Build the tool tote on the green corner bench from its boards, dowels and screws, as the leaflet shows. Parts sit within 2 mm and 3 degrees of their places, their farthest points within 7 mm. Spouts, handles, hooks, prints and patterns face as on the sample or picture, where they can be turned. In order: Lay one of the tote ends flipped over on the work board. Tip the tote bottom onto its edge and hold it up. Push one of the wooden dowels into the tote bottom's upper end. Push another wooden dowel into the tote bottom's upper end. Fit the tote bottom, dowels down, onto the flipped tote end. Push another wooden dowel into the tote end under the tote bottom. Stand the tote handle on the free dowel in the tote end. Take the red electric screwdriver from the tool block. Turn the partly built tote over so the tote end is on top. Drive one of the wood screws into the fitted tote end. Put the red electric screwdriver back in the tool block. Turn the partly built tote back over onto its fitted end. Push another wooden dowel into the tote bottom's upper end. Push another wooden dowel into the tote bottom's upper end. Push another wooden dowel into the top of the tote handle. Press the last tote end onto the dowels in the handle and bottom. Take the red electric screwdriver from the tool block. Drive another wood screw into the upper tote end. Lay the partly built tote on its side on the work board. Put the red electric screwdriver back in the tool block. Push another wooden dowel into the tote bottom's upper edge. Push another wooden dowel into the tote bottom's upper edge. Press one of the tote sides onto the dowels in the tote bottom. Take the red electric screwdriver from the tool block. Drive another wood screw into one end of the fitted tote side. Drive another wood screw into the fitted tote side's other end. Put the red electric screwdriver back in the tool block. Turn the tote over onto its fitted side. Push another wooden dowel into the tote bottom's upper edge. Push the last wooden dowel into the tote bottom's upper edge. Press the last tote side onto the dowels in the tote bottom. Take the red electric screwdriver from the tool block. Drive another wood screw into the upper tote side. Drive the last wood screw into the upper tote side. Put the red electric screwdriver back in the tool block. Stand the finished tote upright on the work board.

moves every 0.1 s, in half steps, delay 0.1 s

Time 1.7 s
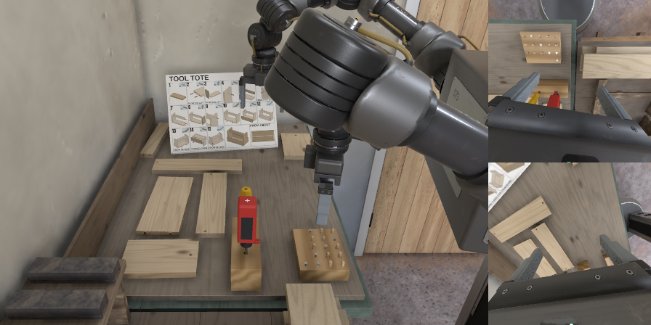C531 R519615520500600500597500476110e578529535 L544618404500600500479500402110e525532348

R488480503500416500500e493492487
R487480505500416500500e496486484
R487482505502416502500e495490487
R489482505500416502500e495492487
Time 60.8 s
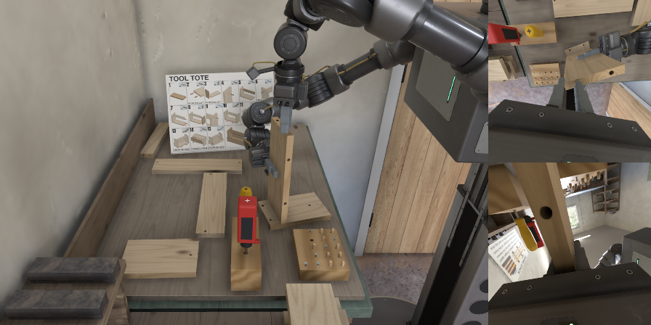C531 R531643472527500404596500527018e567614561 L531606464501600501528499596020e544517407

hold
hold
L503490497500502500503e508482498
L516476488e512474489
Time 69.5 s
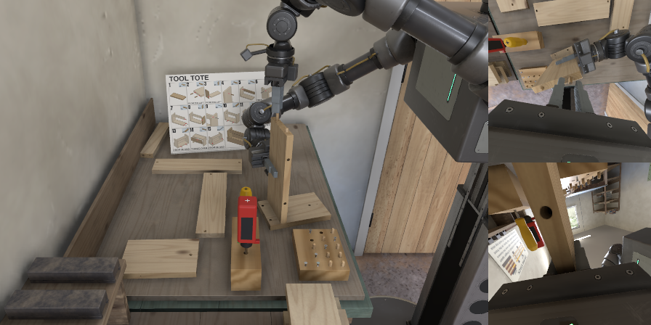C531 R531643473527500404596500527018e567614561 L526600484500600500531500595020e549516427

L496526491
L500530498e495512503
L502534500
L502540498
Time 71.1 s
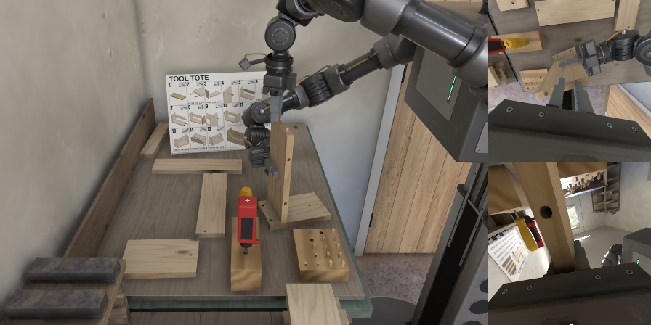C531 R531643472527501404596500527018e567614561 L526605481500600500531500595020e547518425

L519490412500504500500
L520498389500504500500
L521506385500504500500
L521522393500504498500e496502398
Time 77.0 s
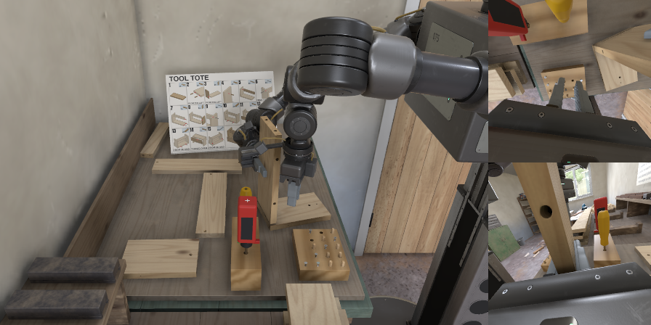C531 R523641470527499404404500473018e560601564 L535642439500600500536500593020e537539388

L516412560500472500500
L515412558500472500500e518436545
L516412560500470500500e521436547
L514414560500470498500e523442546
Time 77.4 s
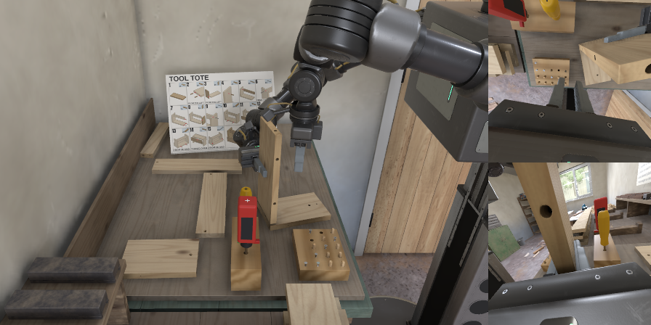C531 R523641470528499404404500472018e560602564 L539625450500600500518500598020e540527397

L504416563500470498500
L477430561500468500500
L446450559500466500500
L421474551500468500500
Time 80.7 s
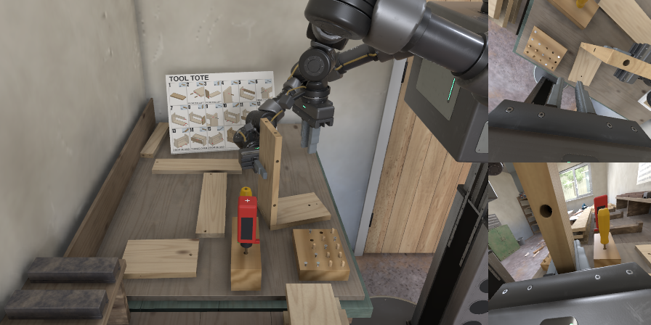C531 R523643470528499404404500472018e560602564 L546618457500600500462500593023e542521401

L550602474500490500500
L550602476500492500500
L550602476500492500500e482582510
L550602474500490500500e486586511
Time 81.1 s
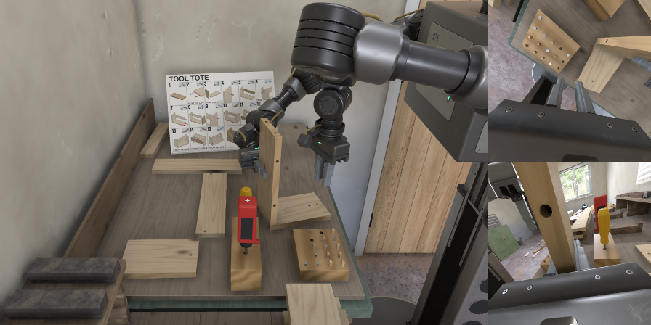C531 R523643470528499404404500472018e560602564 L556639452500600500456500590023e537537402

L544600478500490500500e492590510
Re500504502 L537598481e496592509
L522580489500496500500
L509558494
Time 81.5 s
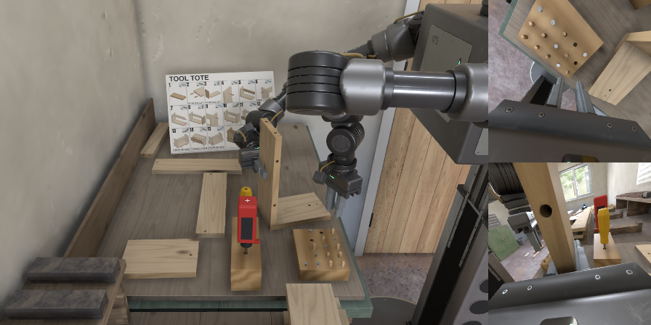C531 R523643470527499404404500473018e560603565 L564659447500600500451500587023e535556405

L503534497
L502512500
hold
L500500500
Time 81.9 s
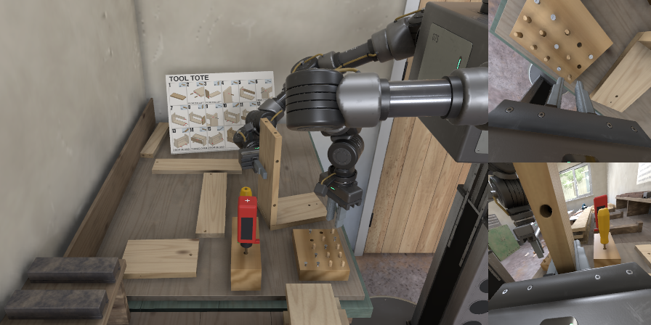C531 R523643470528499404404500472018e560602564 L565665447500600500451500587023e535563405

hold
hold
L500516500
L500532500
L500538498
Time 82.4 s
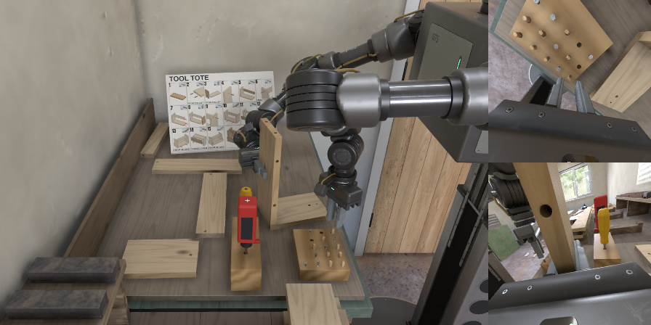C531 R523643470528499404404500472018e560602564 L565666447500600500451500587023e535564405

L500532500
L500520500
hold
hold
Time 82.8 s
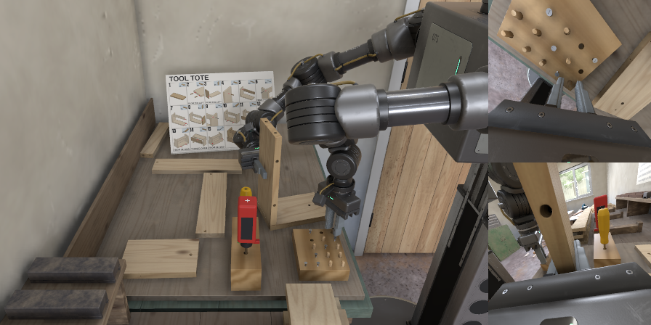C531 R523643470527499404404500473018e560602564 L565672447500600500451500587023e536570405

hold
hold
hold
L500500500500500500477
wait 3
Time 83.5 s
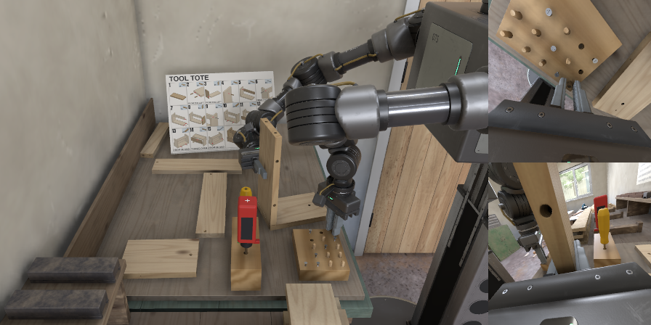C531 R523643470527499404404500473018e560602564 L565672447500600500451500587008e536570404

hold
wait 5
L500480500
L500462502
L495450515
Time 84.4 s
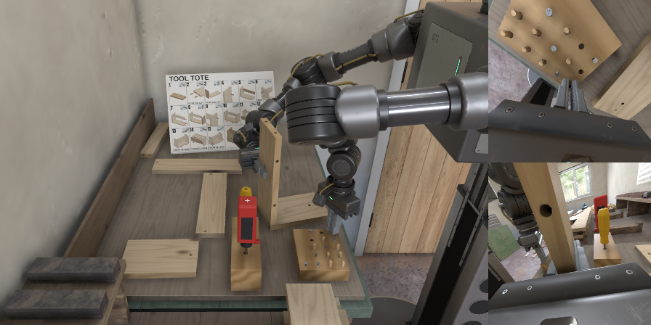C531 R523643470528499404404500472018e560602564 L565671447500600500451500587006e536569404

L490452537e496450530
L482468568
L476486592
L472496605
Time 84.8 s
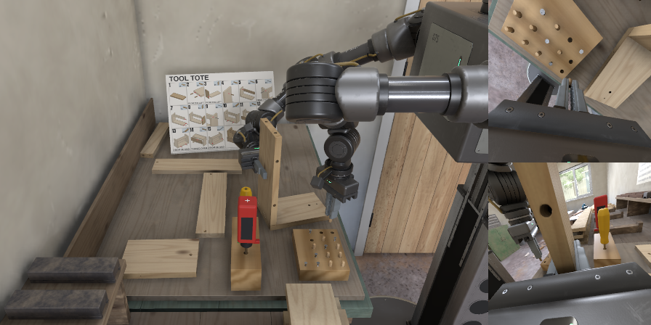C531 R523643470528499404404500472018e560602564 L563662454500600500451500587006e536561410

L471498607
L472500603
L475504590e522502571
L483516561
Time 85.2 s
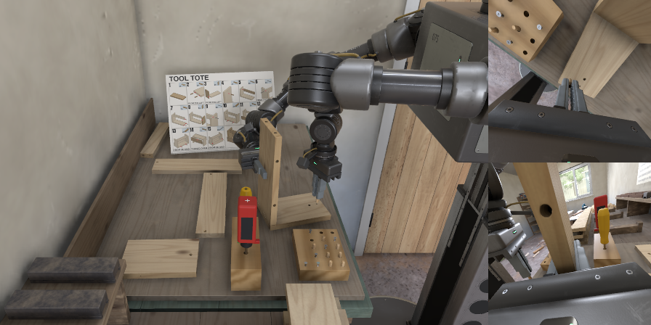C531 R523643470528499404404500472018e560602564 L558662473500600499451501587006e539561426

L491526531
L498522509
hold
hold
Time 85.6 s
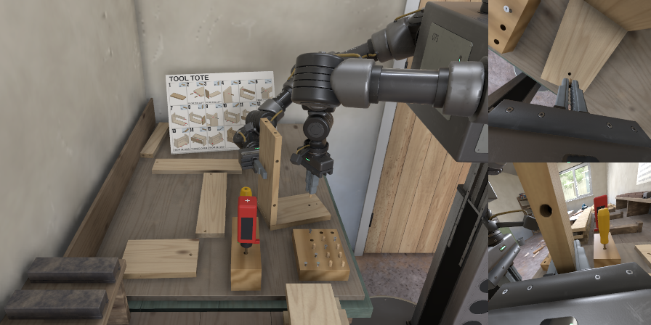C531 R523643470527499404404500473018e560602564 L555666484500600500451500587006e542564434

hold
hold
L498514500e501524494
L498530498e502546489
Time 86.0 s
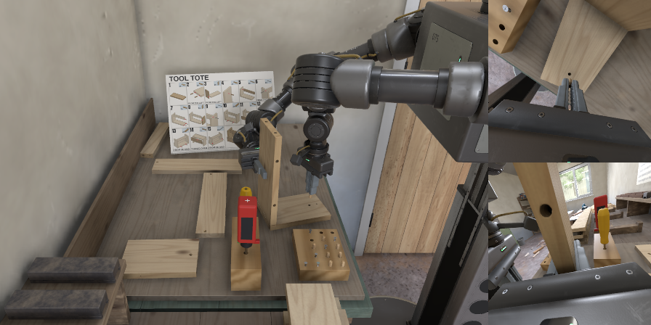C531 R523643470528499404404500472018e560602564 L555666484500600500451500587006e542564434

L500536498e503540493
L500530500e504528499
L500522502e504520501
L500518500e502512502
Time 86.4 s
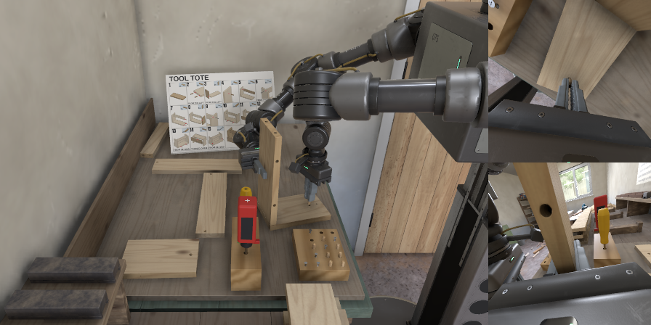C531 R523643470527499404404500473018e560602564 L555673483500600500451500587006e542572433

hold
L500504500
hold
hold
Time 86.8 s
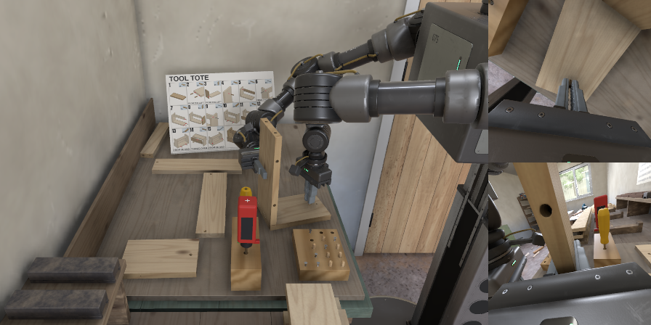C531 R523643470528499404404500472018e560602564 L555674483500600500451500587006e543573433

L500502500500498500514
hold
hold
hold
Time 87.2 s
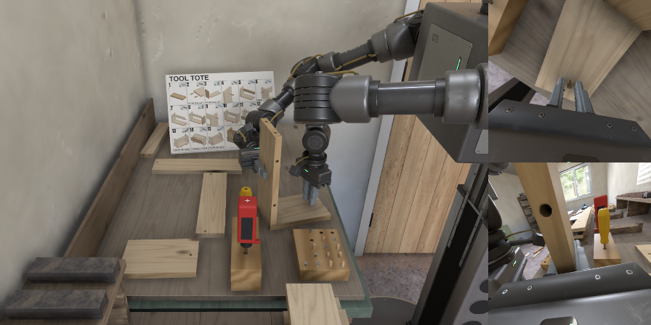C531 R523643470528499404404500472018e560603564 L555675483500600500450500587020e543573433

hold
hold
hold
L500480498
L503466495
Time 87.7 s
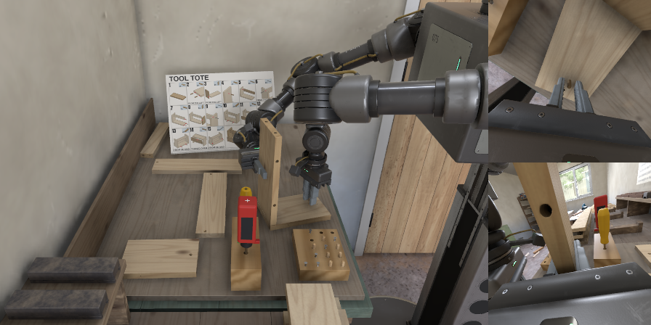C531 R523643470528499404404500472018e560603564 L555674483500600500450500587020e543573433

L509476486
R500500500 L516500478
L511520483
L505530493
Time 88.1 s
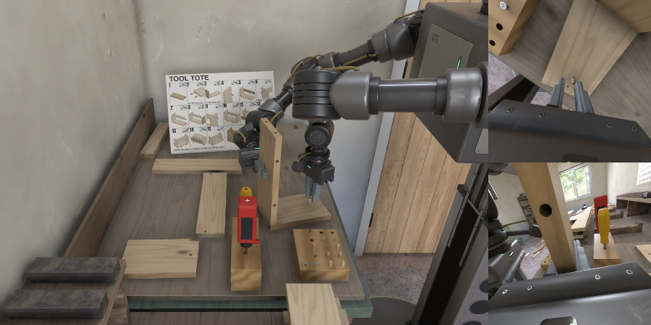C531 R523643470528499404404500472018e560603564 L556670482500600500450500587020e541571431

L502534500
L502536500
L500532498
L502530498
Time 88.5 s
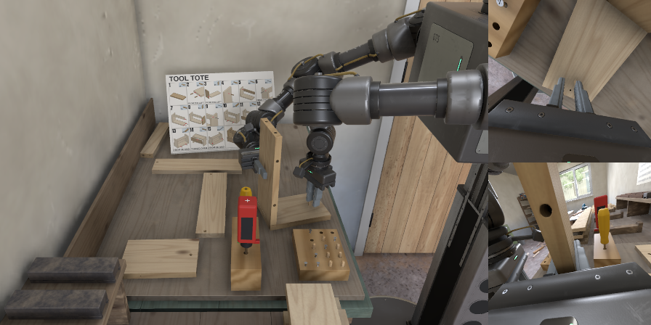C531 R523643470528499404404499472018e560603564 L557674480499600501450499586020e542573430

L500518498497500497500
L499506496
L499502496
hold
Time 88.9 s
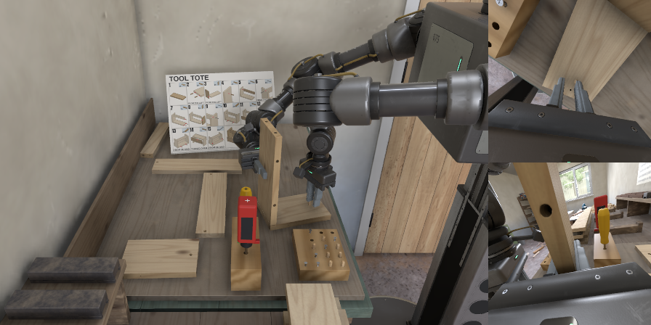C531 R523643470528499404404500472018e560603564 L557674480500600501450499587020e541573429

hold
hold
hold
L500504502
L500506502
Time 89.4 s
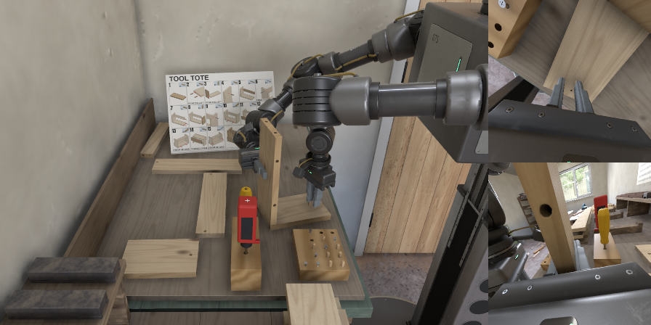C531 R523643470528499404404500472018e560603564 L557674480500600500450500587020e541573430

hold
hold
hold
L500506498
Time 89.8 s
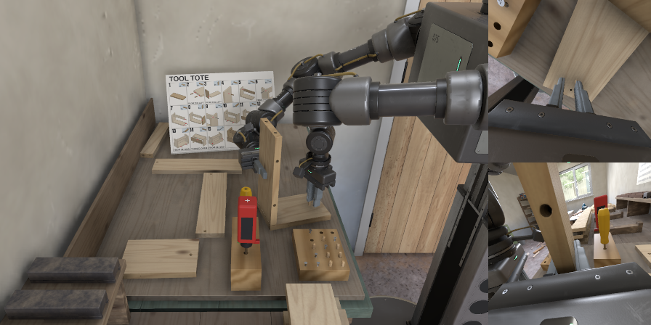C531 R523643470528499404404500472018e560603564 L557674480500600500450500587020e542573430

hold
hold
hold
hold
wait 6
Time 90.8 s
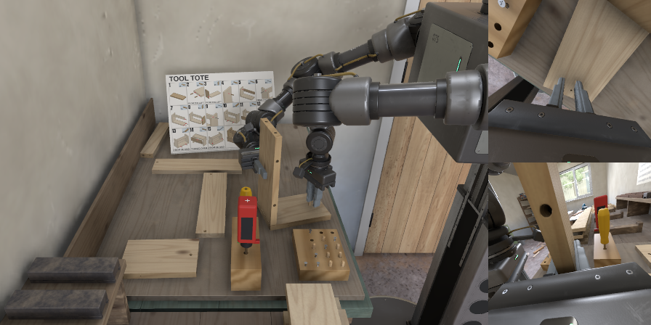C531 R523643470528499404404500472018e560603564 L557674480500600500450500587020e541573430

hold
hold
hold
hold
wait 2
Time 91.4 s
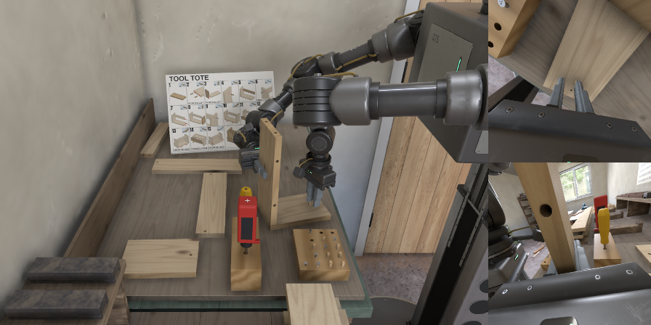C531 R523643470528499404404500472018e560603564 L557674480500600500450500587020e541573430

R500502500500500502528
hold
hold
hold
hold
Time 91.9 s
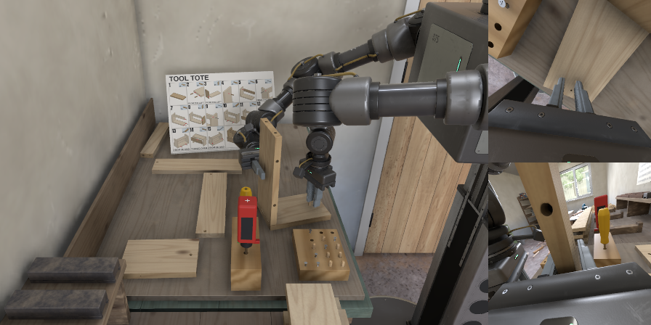C531 R523643470528499404404499472038e560603564 L557674480500600500450500587020e541573430

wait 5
R498500500
hold
hold
hold
R493502522 L501486496500502500500
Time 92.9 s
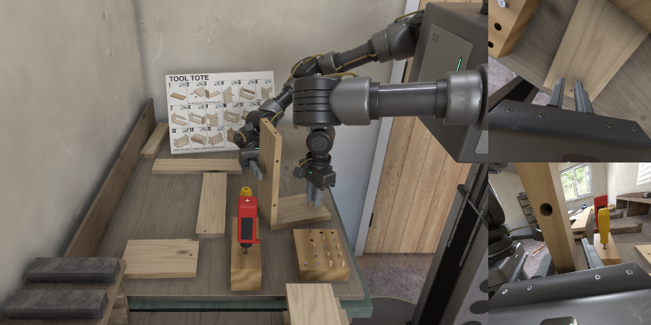C531 R523643470528499404404499472046e560602564 L557674480500600500450500587020e541573430

R485502544 L501464487500504500500
R477500573 L501440461500510500500
R478498583502500498500 L506426435500516500500e477432444
R475496581507502494500 L508420418500520500500
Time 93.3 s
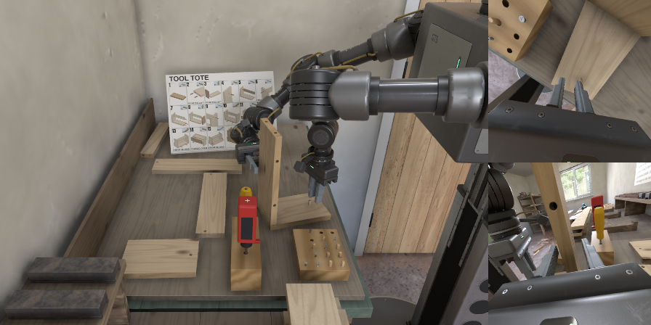C531 R520643481527499404404499473046e560601566 L557665475500600500454500589020e540569426

R478490566514502491500 L509418414500522500500
R481480545527504484500 L509418412500522498500
R487472523537506475500 L507418414500522498500
R491470514543508472500 L502416416498522500500
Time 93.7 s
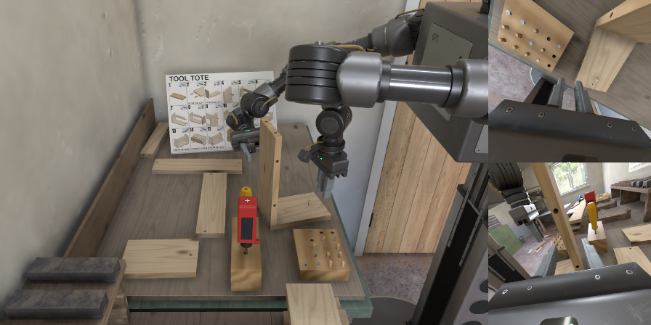C531 R516640493526510404404511476046e560594573 L559649458500600501468499595020e536554411

R493468514545508471500 L490414420498522500500
R491466514545510471500 L475414426500524498500
R489466515545512473500 L460414433500524498500e524420404
R489468515545516473500 L446414440500522500500e532422413
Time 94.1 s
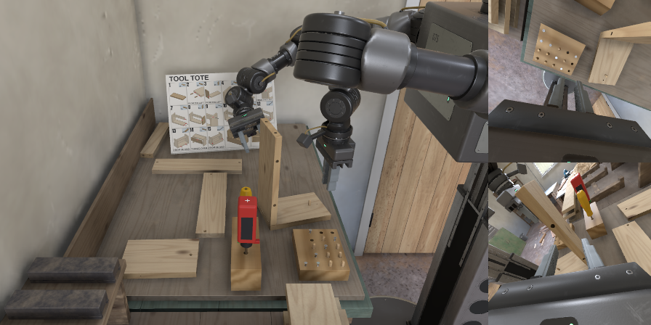C531 R514634496524533409408537490046e558579579 L556632442500600501483499599020e537539393

R489466515544518476500 L437416449498522500500
R489468517544520476500 L432418452500522500500
R489466517544522476500 L430420454500522500500e541436444
R489466517542524478500 L429422457500520500500e543430462
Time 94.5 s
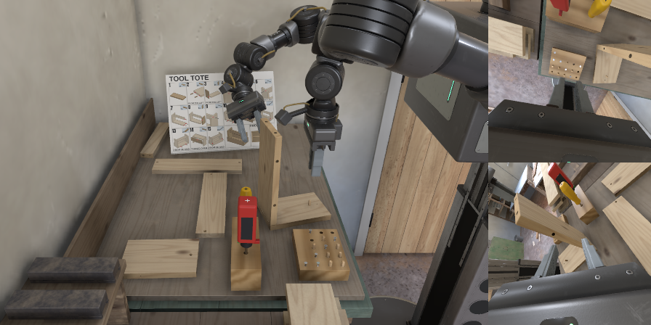C531 R512627499520556420416552515046e556564580 L543614432500600501499499600020e543525376

R489464517541526481500 L431424458498520500500e539438475
R490466519541528483500 L443436466498516500500e529460481
R488464519541530483500 L459454474500512500500e520474487
R487464517542532484500 L478476486e509486494
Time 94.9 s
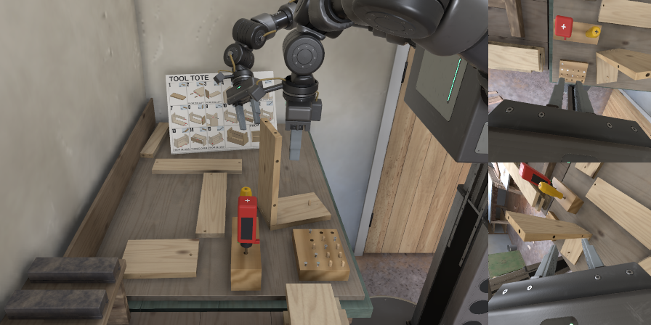C531 R509620503515575436430554546046e555552578 L530600424501600500512500599020e551513369

R487464517540532487500
R487464517541534489500
R490464519539536491500
R490462521538536494500 L500500500
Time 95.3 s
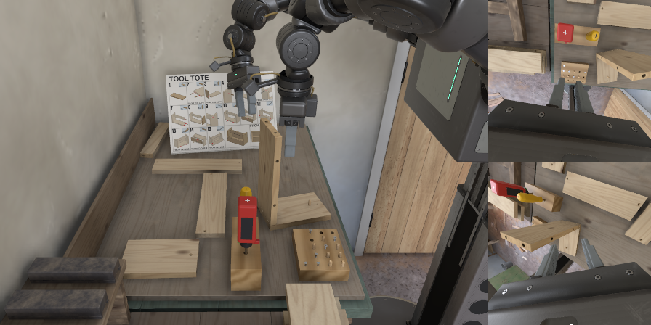C531 R507613506510589456449543575046e553540572 L529598423501600501513499599020e552511368

R488460521538538496500
R488460521536540498500 L500500500500502500500
R488462519537540502500e500438447
R488462519535536502500e504430438
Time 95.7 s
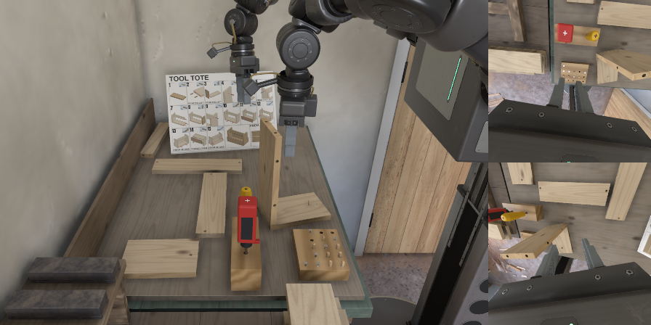C531 R505605511503597478473522594046e552529564 L528598423501600501514499599020e552511368

R489464517533534501500e505436433
R493472514525528501500e503458448
R496482509516518500500e502472463
R497490507508510500500
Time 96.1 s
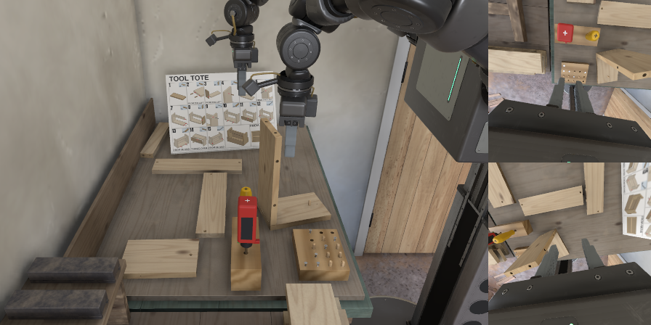C531 R503599514500600498495502600046e552518552 L529598423501600501514499599020e552511368

hold
hold
hold
hold
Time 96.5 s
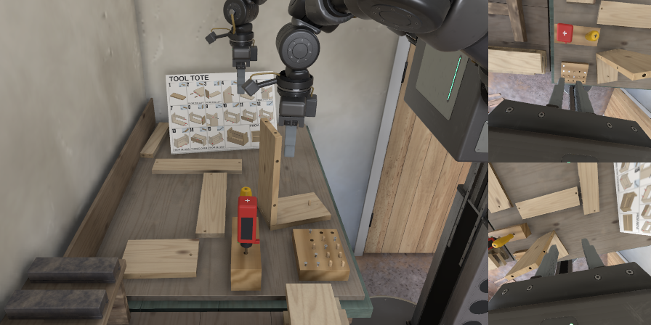C531 R502598515500600500498500600046e553516550 L528598423501600500514499599020e552511368

hold
hold
R502502500 L500498500
hold
hold
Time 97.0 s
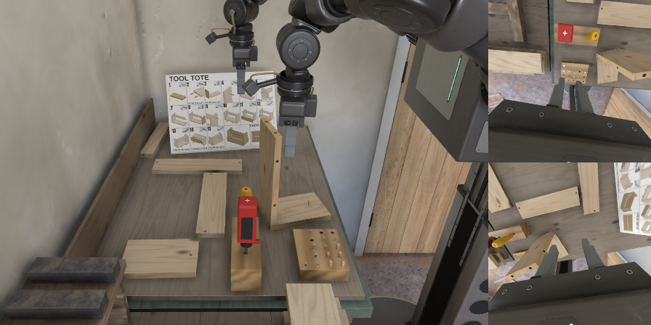C531 R503598514500600500497500600046e553516550 L528598423501600501514499599020e552511368

hold
B502500504
B507500514
B516500529
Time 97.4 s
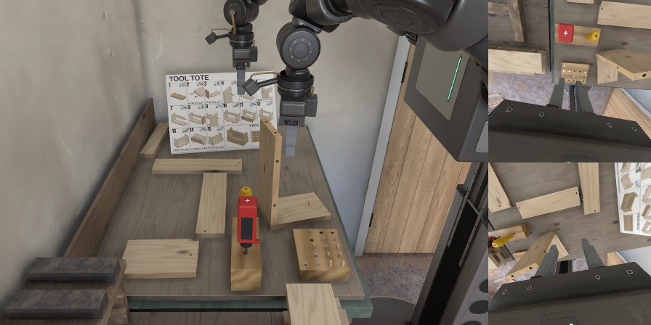C531 R502598513500600500497500600046e552516550 L529598422500600500513499599020e552511368

R494502493 L497502495 B524501543
L492504492500498500500 B531502555
R492502490502498500500 B536502563
L499502494 B539502567
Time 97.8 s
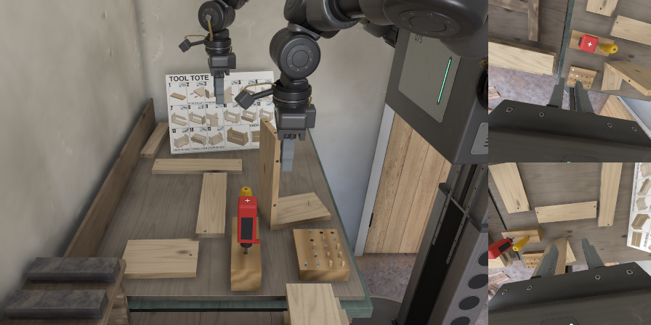C531 R485598491500600500482500598046e532516536 L524598404500600500498500600020e555511356

B539503570
B539503571
B537502565
B533502556
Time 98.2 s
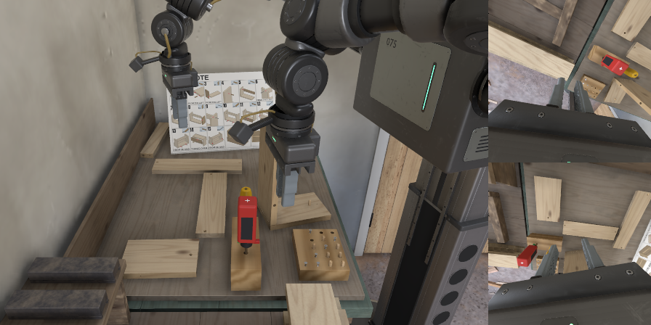C531 R465598454500600500461500592046e502516508 L522598378500600500477500597020e563511337

B527501548
R503500505 B520501536
L503496505 B512501521
R506496509 L504496507 B504500507
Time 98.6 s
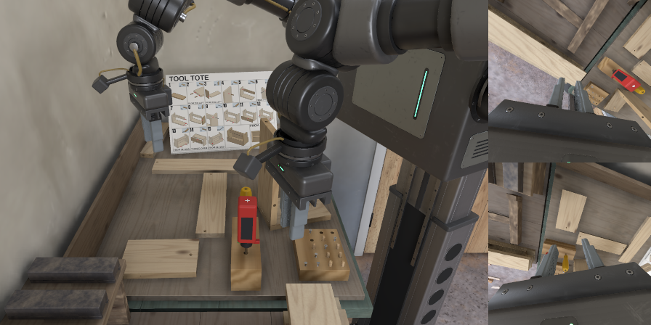C531 R457599430500600501450499586046e485516485 L523599361500600501465499594020e570511325

R504496509498502500500 L502496510
hold
hold
hold
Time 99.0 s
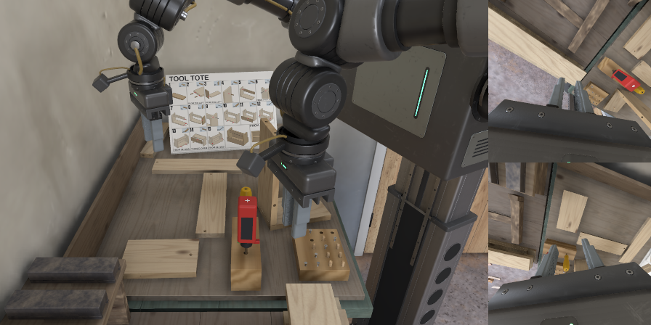C531 R457598429499600500449500586046e483516484 L524598362500600500464500593020e571511325

hold
L502500498
L502498502500502500500
hold
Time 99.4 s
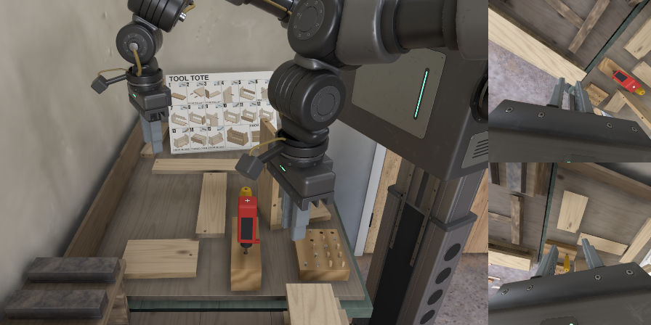C531 R457598428500600500449500586046e483516484 L523598360500600500464500593020e571511325

hold
hold
R497506507500508502460
R494510520500516502460
